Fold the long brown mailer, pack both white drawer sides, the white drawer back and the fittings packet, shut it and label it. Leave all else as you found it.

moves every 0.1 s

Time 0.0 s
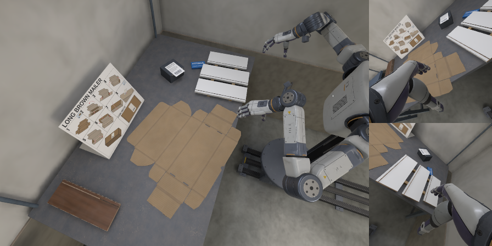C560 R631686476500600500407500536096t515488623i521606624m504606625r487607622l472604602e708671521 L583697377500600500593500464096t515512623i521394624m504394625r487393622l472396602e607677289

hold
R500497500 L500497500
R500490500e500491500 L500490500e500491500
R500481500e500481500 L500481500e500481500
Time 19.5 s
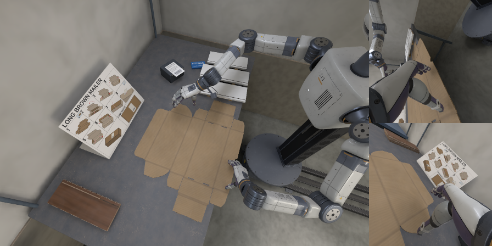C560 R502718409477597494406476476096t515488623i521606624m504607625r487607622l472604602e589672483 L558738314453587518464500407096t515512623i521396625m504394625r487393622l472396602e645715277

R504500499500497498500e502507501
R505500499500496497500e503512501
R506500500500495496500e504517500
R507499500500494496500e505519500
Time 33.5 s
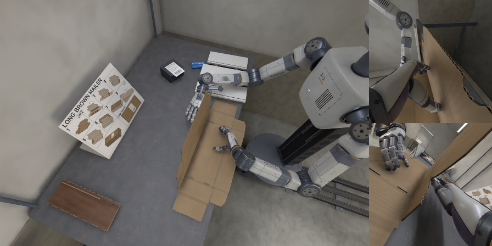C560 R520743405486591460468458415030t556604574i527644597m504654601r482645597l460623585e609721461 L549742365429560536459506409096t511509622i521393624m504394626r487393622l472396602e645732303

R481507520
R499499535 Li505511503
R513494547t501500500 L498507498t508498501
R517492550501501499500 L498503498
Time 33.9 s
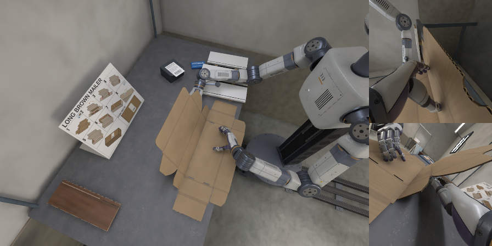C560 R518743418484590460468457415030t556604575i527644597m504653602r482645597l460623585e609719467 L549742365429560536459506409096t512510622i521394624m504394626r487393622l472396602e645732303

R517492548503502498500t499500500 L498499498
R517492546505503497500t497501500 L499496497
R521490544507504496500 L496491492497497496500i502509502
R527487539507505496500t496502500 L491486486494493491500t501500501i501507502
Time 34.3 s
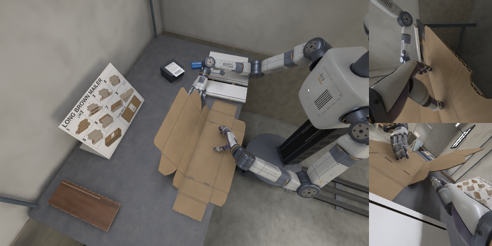C560 R526739438486593467463464414029t554604575i527644597m504653602r482645597l460623585e617720480 L548740364430563534460505408094t519508623i526403626m504394626r487393622l472396602e643731302

R535484526507505496500t501500500 L486484481493491488500t497503501i498498500
R542483510507505495500e531505521 L483486479493490487500i496491498
R546482497507505495500t499500500 L481489479493490486500t497503499i496490497
R547481490507505496500t502500500 L480492479493490486500
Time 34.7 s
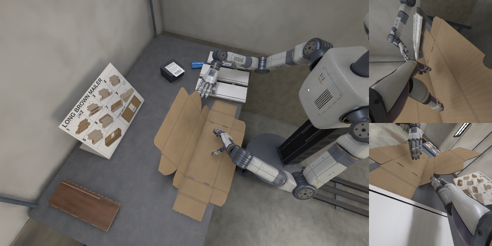C560 R543732444489597478454475415029t554604575i527644597m504653602r482645597l460623585e630721490 L542735355439578518474502403096t516511623i522397625m504394626r487393622l472396602e633724300

R546482485507504496500t501500500 L481501481493490488500
R544483479507504495500 L483511483494492490500
R537488469507505495500t501500500 L488513489496495493500
R527493459507505496500e493506487 L495507495
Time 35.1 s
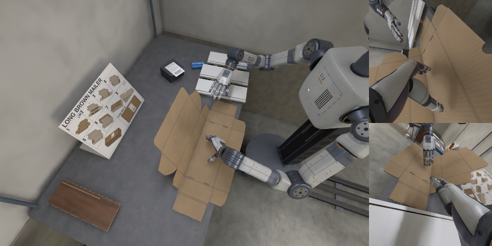C560 R561726436494599489447487416030t556604575i527644597m504653602r482645597l460623585e637722494 L535737348451587505485497401096t515512623i521397625m504394626r487393622l472396602e625719300

R519497451506504496500e483509477 L499503499
R515499449506504496500e476508471 L500501499
R511500462505504497500t499501500
R505500481
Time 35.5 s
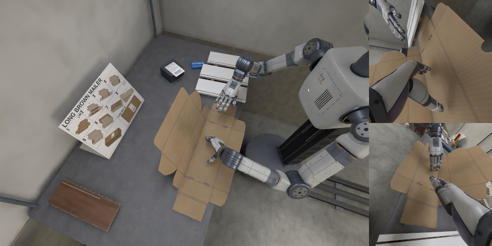C560 R568725417498600498441498419030t557603574i527644597m504653602r482645597l460623585e629725484 L535738347451587504485497401096t515512623i521396625m504394626r487393622l472396602e625719300

Rt499500500
Rt498501500
hold
Rt499501500
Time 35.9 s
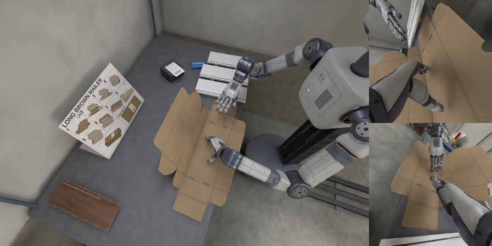C560 R568725416499600498441498419030t556604574i527644597m504653602r482645597l460623585e629725483 L535738348451587504485496401096t515512623i521396625m504394626r487393622l472396602e625719300

hold
Rt499500500i500499501
Rt512490507i498493508m500496504r500499501
Rt521463524i496482517m500487512r501493507l501498503
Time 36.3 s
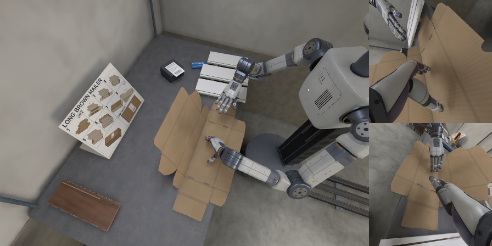C560 R568725416499600498441498419031t562599577i526640601m504651604r483644598l460623585e629725483 L535738348451587504485496401096t515512623i521396625m504394626r487393622l472396602e625719300

Rt510433541i495472522m500471519r503483514l504493508
Rt473411544i496473518m500465517r504476518l508487514
Rt447419528m500472511r503478514l509486513
Rt453447510i499488505m500483505r502485508l507491508
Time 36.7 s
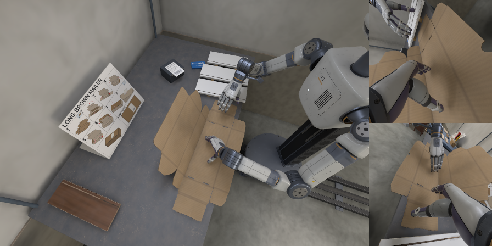C560 R568725416499600498441498419093t537505626i521611622m504614624r486619617l469609599e629725483 L535738348451587504485496401096t515512623i521396625m504394626r487393622l472396602e625719300

Rt470473498m500490502r501486506
Rt486489497r501490503l502496503
hold
Rt496499499l501500500
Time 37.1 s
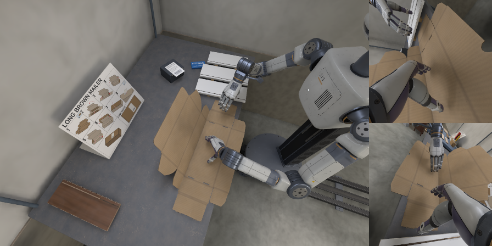C560 R568725416499600498441498419096t516488623i521606624m504606625r487607621l472604602e629725483 L535738347451587504485496401096t515512623i521396625m504394626r487393622l472396602e625719300

hold
hold
hold
R505505487495502501500
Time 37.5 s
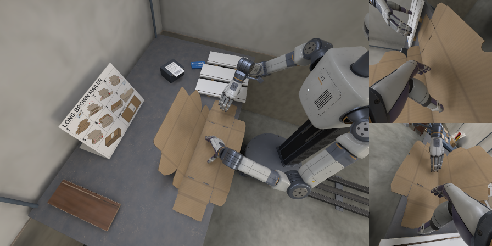C560 R568725416498600498441497419096t515488623i521606624m504606625r488607621l472603603e629725483 L535738347451587504485496401096t515512623i521396625m504394626r487393622l472396602e625719300

R510510475490505503500
R513512468487506503500
R512513470487506504500 L501500500
R510521476489505503500 L502502502
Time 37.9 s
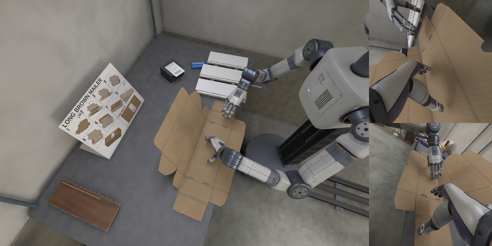C560 R572730403493598481435481426096t515488623i521605624m504606625r488607621l472603603e639732477 L535738348451587504485497401096t515512623i521396625m504394626r487393622l472396602e625719300

R507528483492504502500 L503505503500501500500
R502525492 L503508502
R499517498 L501509500
R495508502 L500506500
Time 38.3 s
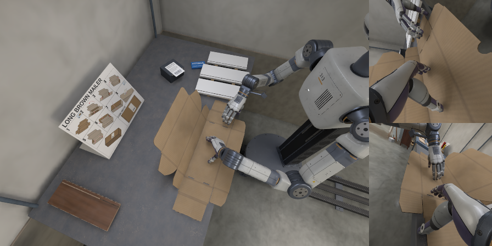C560 R573739400491597476433476429096t515488623i521605624m504606625r488607621l472603603e649735475 L536741348451587505484497401096t515512623i521396625m504394626r487393622l472396602e626720300

R494503503 L500503500
R492503504500498500500 L500503500500499500500i500498499
R492502506499496500500 L501502500499497499500i501498499
R491502507499495501500 L502502501499495499500i501497499
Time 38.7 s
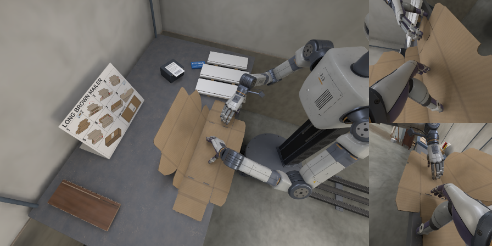C560 R571739401493597476436477427096t518487622i521605624m504606625r488607621l472603603e646734476 L537741348451587504487497401096t515512623i520396625m504394626r487393622l472396602e627721300

R491503508500494501500t496502500 L502502501499494500500
R490503508500493501500t495502500 L503502500500493500500i502496499
R488503509500493500500t493502500 L503502500500493500500
R486503509499492500500t492502500 L503501501499492500500
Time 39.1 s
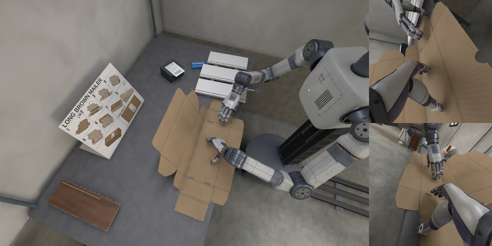C560 R567739404495597476442477422096t519488622i521605624m504606625r488607621l472603603e642732480 L538741348451587499497497400096t515512623i520392623m504394626r487393622l472396602e630723300

R486503509499492501500t491503500 L503501501499492500500
R486503508499491501500t491504500 L503501501500492500500i502502501
R486503508499491501500t491505500 L503501501500493500500
R486503507499492501500 L503501501499493500500i502503501
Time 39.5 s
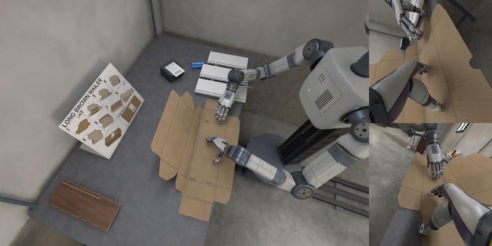C560 R562739407498597475452477416096t516490623i521605624m504606625r488607621l472603603e636729482 L540741348451587494508497400096t515512623i521392623m504394626r487393622l472396602e632725300

R487503506499492501500 L503501501499493499500
R488503505500492501500 L503502500500493499500i501503501e506506505
R488503505500493501500 L502502500500494500500
R489503504499494500500 L502502500499495500500
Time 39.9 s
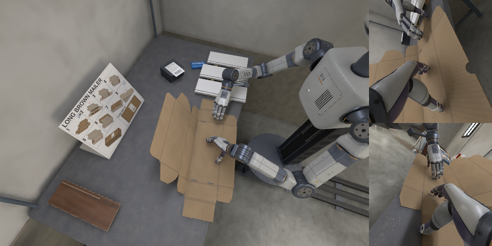C560 R558739409499597475460477411096t515491623i521605624m504606625r488607621l472603603e631726482 L541741348452587489517498402096t515512623i521393624m504394626r487393622l472396602e635727302

R491502504499495500500 L501502500499496500500
R494502502 Li502503501
R497500501499498501500 L500500500
R501490501t495501500 L499490500499500499500i502504501
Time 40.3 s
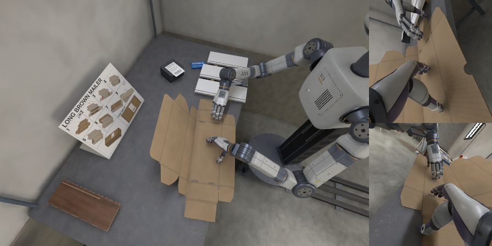C560 R556739409500597475463477410096t512492623i521605624m504606625r488607621l472603603e628725482 L542741348452587488520497402096t515512623i521394624m504394626r487393622l472396602e636728302

R504481501t497501500 L499480500
R504482500t501498501 L499481500i500500501
Rt504496500 Li499498500
Rt505496500 Li499498500
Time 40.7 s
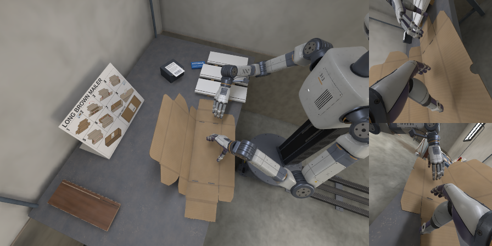C560 R558733409500597474463476410096t513490623i521605624m504606625r488607621l472603603e628724483 L542735348453587487520496402096t515512623i522395624m504394626r487393622l472396602e633726301

Li499499500
hold
hold
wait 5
R485499483504497503500e481498482 L504496490507499501500t500486502i500507501m500508500r500508500l500506503
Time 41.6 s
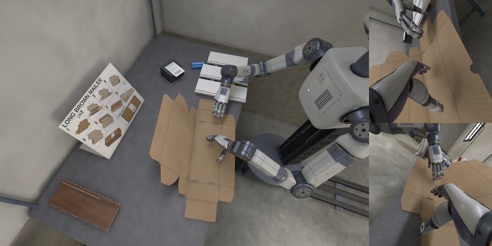C560 R557733409500597474463476410096t515488623i521605624m504606625r488607621l472603603e628724483 L542735348453587487520496402096t515512623i521394624m504394626r487393622l472396602e633726301

R470498466509494506500 L508493480515498501500t500483502i500512501m500512500r500512500l500509505
R463497455511493507500 L510492473518498501500t500484501i500514501m500511500r500512500
R464498455511493507500 L510491473519498501500t500489500i500511500m500511500r500512500l500506503
R467499454510493507500 L510490474519498501500t500489500i500511500m500512500r500512500l501509503
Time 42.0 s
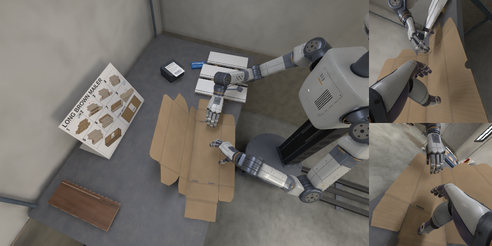C560 R544733394494599487474486405096t515488623i521605624m504606625r488607621l472603603e611720468 L545732340451587506523519405071t515494625i521410626m504407626r488407622l472405607e642728296

R471500453510493508500 L510491476518498501500t500494500i500511500m500512500r500512500l501510502e521507496
R474501449511493508500 L510492475518498501500t500495500i500504500m500505500r500505500e520507499
R477504449510494507500 L512493476518498501500i500504500m500505500r500505500l500505500
R481515456506496505500 L515495477518497501500t500494499m500502499l500504500
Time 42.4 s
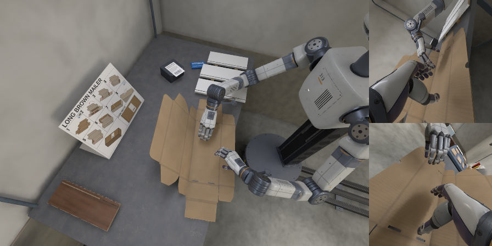C560 R532733374485599501484499401096t515488623i521605624m504606625r488607621l472603603e597711450 L550728330450582527525544414054t515487625i521418626m504417626r488418622l473415609e651730295

R487526468 L519497480518497500500t500499500m500503500
R493524484 L521499484518498500500t500493499i500505499m500503499
R497516495 L523501486518498501500t500502500i500501500m500501500
R499512500 L524502487519498501500
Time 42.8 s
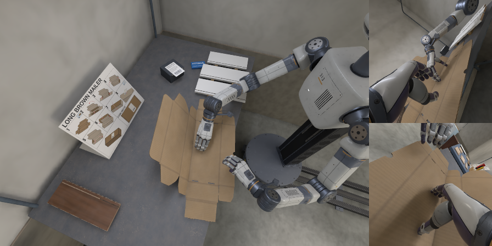C560 R528741365483599502486500401096t515488623i521605624m504606625r488607621l472603603e596709441 L558726323448572546528565429045t515482624i521423625m504421625r488420622l473418609e662734297

R501513501 L524503488518498501500i500498500
R500513501 L523504487518498501500i500499500
L521507487518498500500
Rm500502501 L516514489519498500500
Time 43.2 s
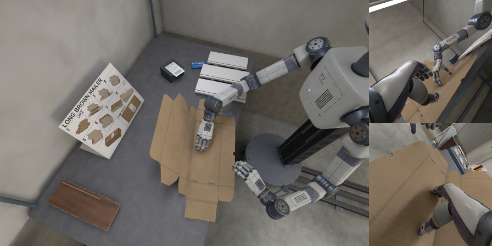C560 R528742365481598501486498401096t515487623i521605624m504605625r488607621l472603603e597710442 L569727319445557561528582450050t515485624i521421625m504421625r488420622l473418609e672737304

L509523492517498501500
Rm500503501 L499535497511499500500
Rt501502501 L487542502505500500500
L472534511
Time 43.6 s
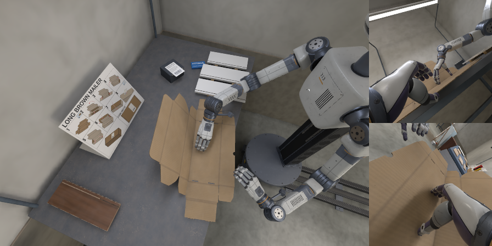C560 R528742365481598501486498401096t514487623i521605624m504605625r488607621l472603603e597710442 L569739318443545569528589465050t515486624i521421625m504421625r488420622l473418609e671740311

Ri500498501m500504501 L465519517e473499503
Ri500497501 L476498513e486499498
L493482504499499499500e502499495
Rt501502500i500497500 L501473499499499499500
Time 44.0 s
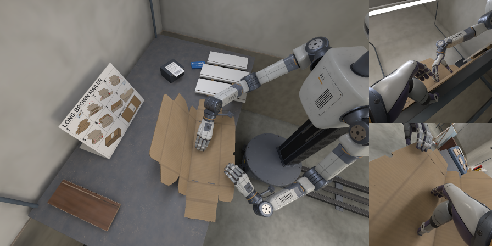C560 R528742365481598500486497401096t515487623i521603625m504605626r488607621l472603603e597710442 L561740323443545569528589465050t515486624i521421625m504421625r488420622l473418609e665739311

Ri500497501m500505500 L498473500498500498500
Ri500495502 L490473502495500495500
Rt502503501i500493503m500506500 L484473503491500492500t500495500
Ri501494501m500501499 L480476504489500491500t500492500
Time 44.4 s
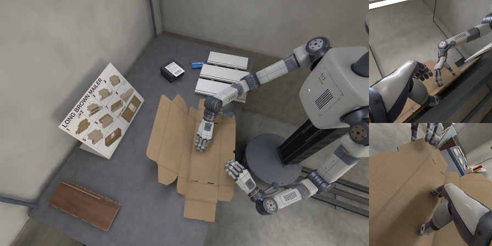C560 R528741365481598500486498401096t514487622i519602625m504610626r488607621l472603603e597710442 L558729323446554565534584459057t515493624i521421625m504421625r488420622l473418609e664737306

Rt503504501i503495501m500498500 L476479506490500491500t500489500
Ri503496501m500497500 L472483508490500492500t500488500
Rt504506501i504495501 L470488509490500492500t499486500
Ri504493502m500498500 L469493509490500492500t499484500
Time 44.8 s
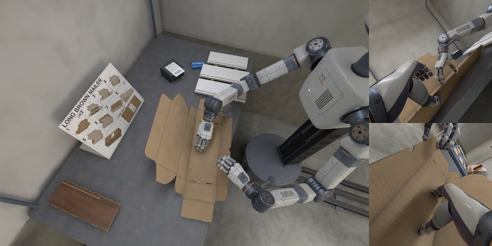C560 R528741365481598501485498401096t514487622i518603624m504609625r488607621l472603603e597710441 L549723325454569556544572447059t516494624i521421625m504421625r488420622l473418609e654732297

L468498509490500492500t498482500
Ri505489503m501496500 L468503509490500492500t499481499
Rt504503501i505489503 L469507508490500492500t499481499
Ri505488503m501496500 L472513507492500494500t499483498
